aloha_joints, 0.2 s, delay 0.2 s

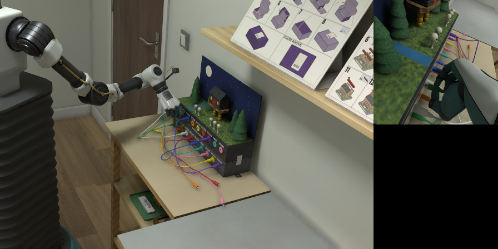R joints 33 16 57 -29 -88 120, 517 -506 101, 30 -19 -93, -52 -86 0, 0, tips 17 35 106, 19 56 108, 6 45 63, -10 43 56, -22 42 51. Torso joints 424. Base. Camera -1147 -1362 1067, 79 39 -47, 48 -88 8
[0.573, 0.278, 0.992, -0.499, -1.543, 2.095, 0.00, 0.017, 0.035, 0.106, 0.019, 0.056, 0.108, 0.006, 0.045, 0.063, -0.010, 0.043, 0.056, -0.022, 0.042, 0.051, 0.424, 0.000, 0.000, 0.000]

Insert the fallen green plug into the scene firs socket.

[0.627, 0.271, 0.907, -0.513, -1.546, 2.143, 0.00, 0.022, 0.064, 0.084, 0.025, 0.029, 0.084, 0.006, 0.045, 0.063, -0.010, 0.044, 0.056, -0.021, 0.041, 0.051, 0.424, 0.000, 0.000, 0.000]
